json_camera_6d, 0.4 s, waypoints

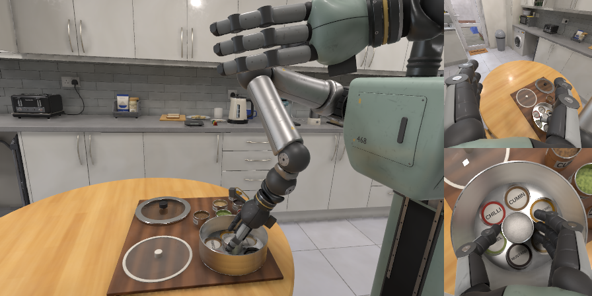R 37 266 730, -50 78 38, 33 -23 91, 61, tips 0 -40 145, 23 35 146, 0 39 147, -23 36 146. L 39 -133 354, -88 8 47, 44 -21 87, 126, tips 0 76 145, 23 -74 147, 0 -74 147, -23 -74 147. Base. Camera 1249, 3 -97 -26
{"right": {"position": [0.037, 0.266, 0.730], "rotation": [-0.801, -0.581, 0.144, 0.333, -0.234, 0.913], "gripper": 0.061, "thumb": [0.000, -0.040, 0.145], "index": [0.023, 0.035, 0.146], "middle": [0.000, 0.039, 0.147], "ring": [-0.023, 0.036, 0.146]}, "left": {"position": [0.039, -0.133, 0.354], "rotation": [-0.173, -0.973, -0.152, 0.444, -0.215, 0.870], "gripper": 0.126, "thumb": [0.000, 0.076, 0.145], "index": [0.023, -0.074, 0.147], "middle": [0.000, -0.074, 0.147], "ring": [-0.023, -0.074, 0.147]}, "base": [0.000, 0.000, 0.000]}

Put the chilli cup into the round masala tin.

{"right": {"position": [0.037, 0.249, 0.724], "rotation": [-0.801, -0.581, 0.144, 0.333, -0.233, 0.914], "gripper": 0.060, "thumb": [0.000, -0.039, 0.145], "index": [0.023, 0.037, 0.146], "middle": [0.000, 0.039, 0.146], "ring": [-0.023, 0.038, 0.146]}, "left": {"position": [0.039, -0.133, 0.353], "rotation": [-0.174, -0.973, -0.151, 0.444, -0.214, 0.870], "gripper": 0.126, "thumb": [0.000, 0.076, 0.145], "index": [0.023, -0.074, 0.147], "middle": [0.000, -0.074, 0.147], "ring": [-0.023, -0.074, 0.147]}, "base": [0.000, 0.000, 0.000]}
